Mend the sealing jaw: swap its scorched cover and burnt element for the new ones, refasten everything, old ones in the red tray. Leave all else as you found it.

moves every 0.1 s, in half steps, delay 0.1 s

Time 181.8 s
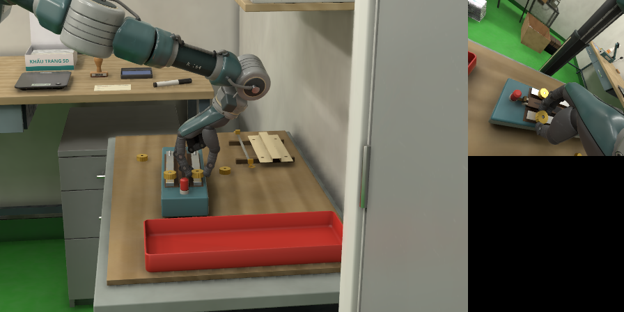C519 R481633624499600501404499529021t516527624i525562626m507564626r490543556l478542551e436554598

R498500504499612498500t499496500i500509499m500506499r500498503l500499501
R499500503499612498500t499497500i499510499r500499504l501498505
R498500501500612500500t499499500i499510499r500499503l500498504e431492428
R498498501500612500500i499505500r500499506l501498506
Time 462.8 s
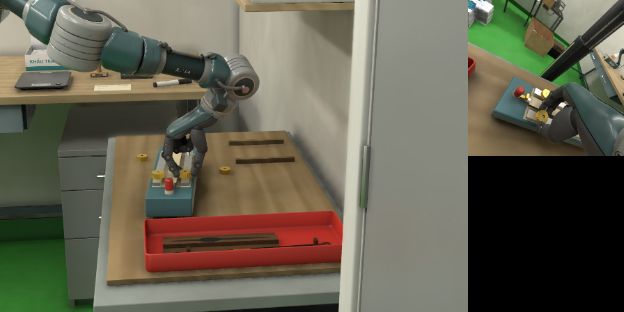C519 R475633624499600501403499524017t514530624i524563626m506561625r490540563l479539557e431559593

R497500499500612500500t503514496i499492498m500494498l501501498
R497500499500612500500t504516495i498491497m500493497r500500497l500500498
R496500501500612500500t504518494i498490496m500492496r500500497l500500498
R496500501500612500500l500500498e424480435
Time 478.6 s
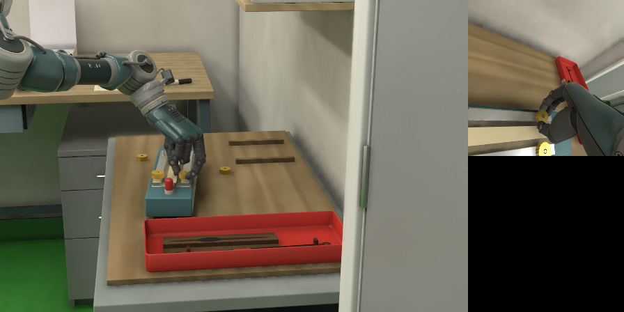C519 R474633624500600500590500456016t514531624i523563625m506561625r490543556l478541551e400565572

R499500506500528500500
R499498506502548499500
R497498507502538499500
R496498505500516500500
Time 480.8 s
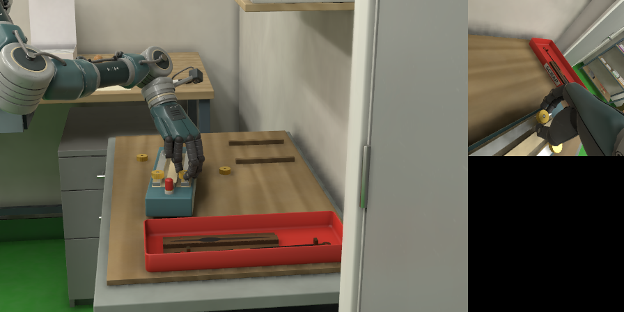C519 R475633624499600500559501419031t515524624i523570625m506569625r490542557l478540552e407575581

R498496501r500498506
R498480504500498500500l500501503
R500464507500490500500r500501503
R507468522500464500500r500500502l500500503
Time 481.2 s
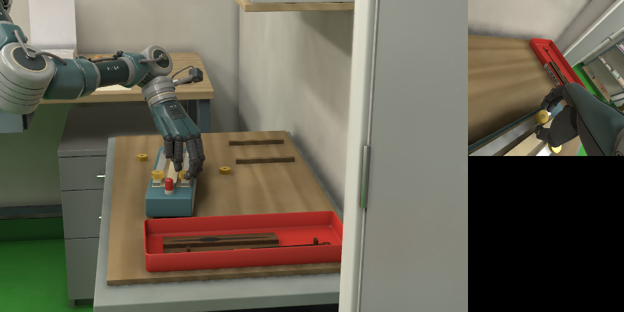C519 R475631624499600500560501420034t515522624i523572625m506571625r490540564l479539556e407574581

R515484538500436500500
R520498549500418500500
R521504551502412499500e495468477
R521506553502410499500e498468479
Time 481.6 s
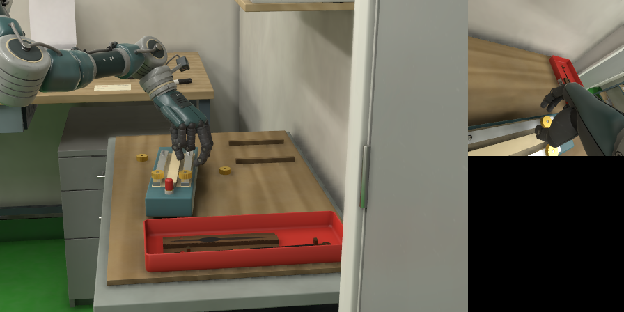C519 R478628631499600500586501449035t515522624i523572625m506571625r490540566l478539559e406570578

R520506552502412499500
R520508552502412499500
R521508553502410499500
R521510553502412499500
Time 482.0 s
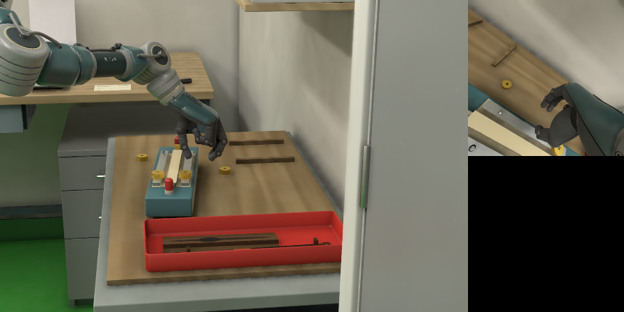C519 R482629642499600500599501511035t515522624i523572625m506571625r490540566l478539559e407565575

R521512551502414499500e543476518
R519514547502420499500e550478525
R520514542502426499500
R519518543502428499500
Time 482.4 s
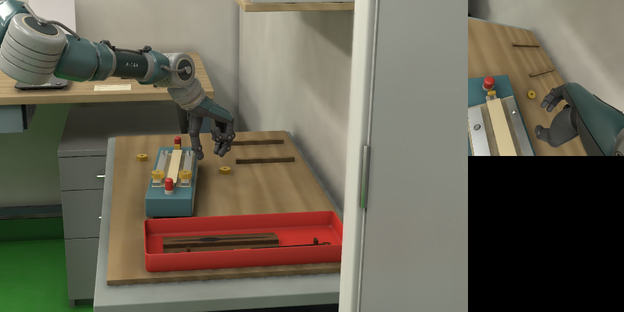C519 R487632652499600499574501567035t515522624i523572625m506571625r490540566l478539559e415561578

R520516545502426499500
R516516547500422500500
R516516549500420500500
R515518545502426499500
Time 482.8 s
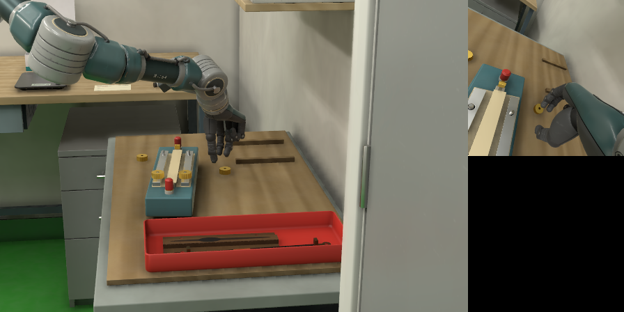C519 R491636660499600500529501596035t515522624i523572625m506571625r490540566l478539559e425564590

R510524534502446499500
R504526517502470499500
R499516506499488498500
hold
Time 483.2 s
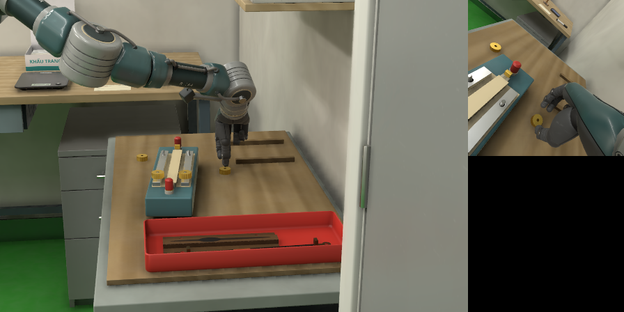C519 R494641668499600501489499599035t515522624i523572625m506571625r490540566l478539559e433569605

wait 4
R498500501
hold
hold
R497500499
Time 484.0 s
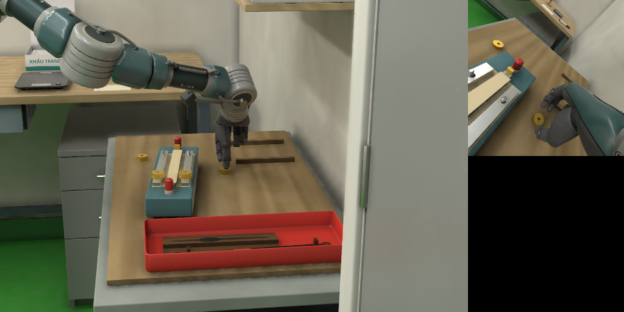C519 R494642667500600500488500599035t515522624i523572625m506571625r490540566l478539559e434569605

R496508501
R497516502
R497522502
R498520501
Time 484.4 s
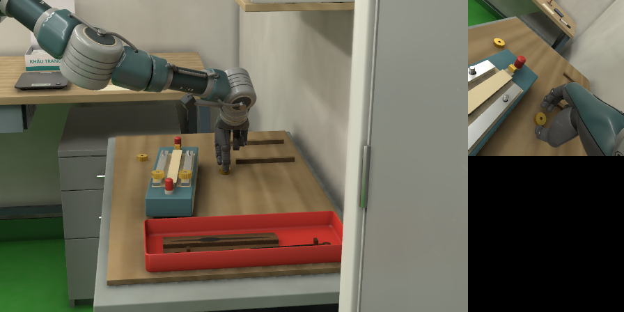C519 R494644667499600500488500599035t515522624i523572625m506571625r490540566l478539559e433570606

R498512501
hold
Rt500502500i500499500m500499500
Rt500507499i500497499m500497499r500500498l501500498
Rt500509499i500496500m500496499r500500497
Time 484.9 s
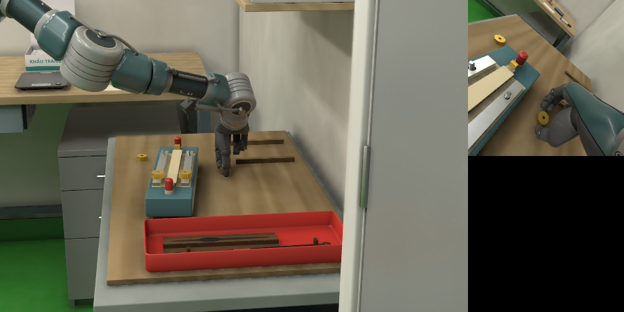C519 R494646667500600500488500599034t515522624i523571625m506571625r490540566l478539559e433571607

Rt500508499i500496500m500496499l501501497
R497494502t500506499i500497500m500497500r500500497
R496488501t500505499i500496499m500497499r500500497l501500498
R498482501i500496499m500496499r500500497l500500498
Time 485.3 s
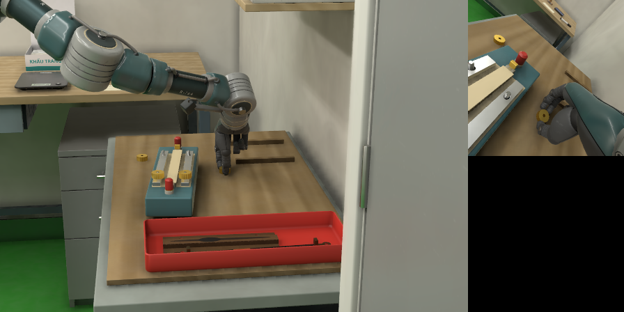C519 R494646667499600500488500599022t515531623i524567625m506567624r490540563l479540556e433571607

R498478501t500504499r500500497l500500498
R498472501m500497500l500500498
R497470502t501505499r500501497l500501498e506482491
R497480502i499498500l500501498
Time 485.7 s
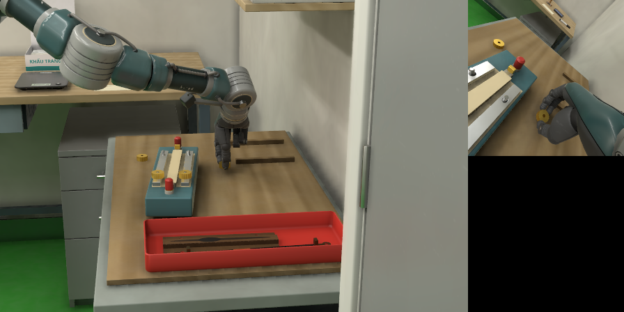C519 R494642667500600500488500599020t515531623i524565624m506566624r490540559l479540554e433570605

Rt501506499m500496499
R498498501t500506499i499497500r500501499l500501499
Rl500501499
R498496501500498500500i500496500m500496499
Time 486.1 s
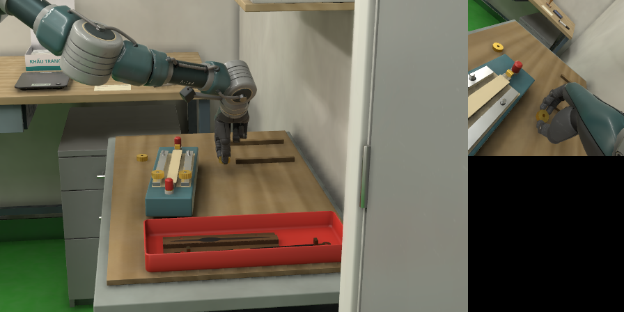C519 R494640667500600500488500599019t516531623i523566625m506565625r490541557l478541552e434568604

R492492498500484500500t500507498i500496499m500495499r499501499
R485484495500464500500
R476476492498442501500
R470470491499428503500
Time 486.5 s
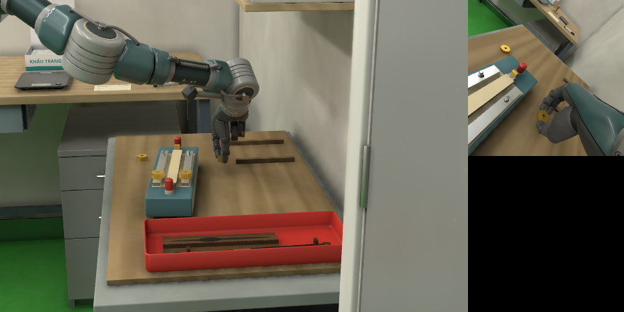C519 R493638666500600500476500597019t516531623i524565625m506565625r490542556l478542551e435567605

R466466489499418503500
R465466487499414503500e530474538
R465466487499414503500e529472536
R466468489499414503500
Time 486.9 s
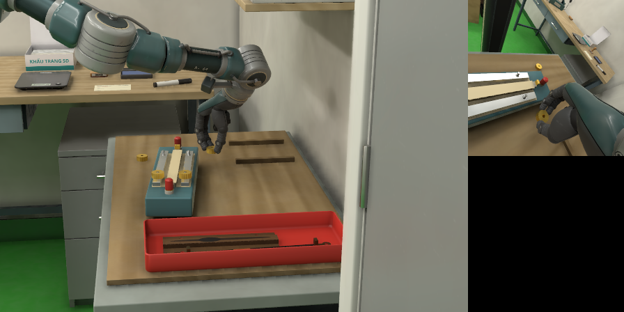C519 R487632664499600499428500569019t516531623i524565625m506565625r490542556l478542551e440563612

R463474488498414504500
R463482488498414504500
R465490487499418503500e513482516
R469496489499424503500e512474511
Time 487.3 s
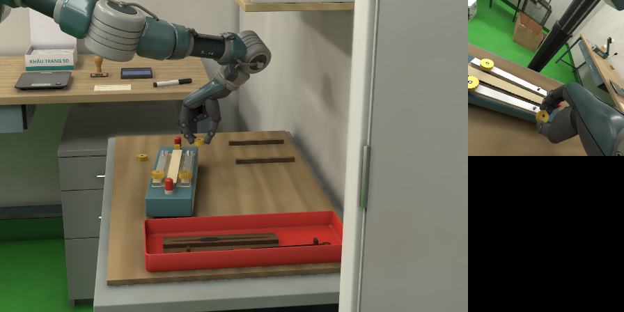C519 R480627661498600498401498514019t516531623i524565625m506565625r490542556l478542551e443559617

R477508491499444503500e510480512
R486518497499468503500
R492516498498488501500
hold
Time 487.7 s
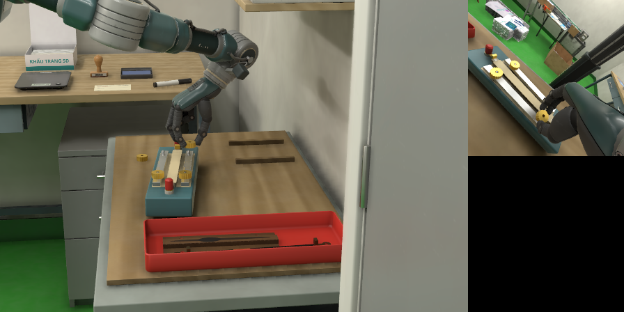C519 R475628659497600498404496472019t516531623i524565625m506565625r490542556l478542551e445556618

R497500502500500500500
R497498502
hold
R497498499502500499500
R497500499504500499500
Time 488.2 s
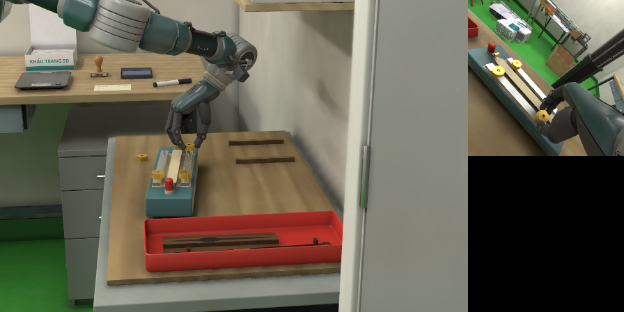C519 R475629658497600497404496471019t516531623i524565625m506565625r490542556l478542551e445556618

R496506501
R497512502
R497510502
hold
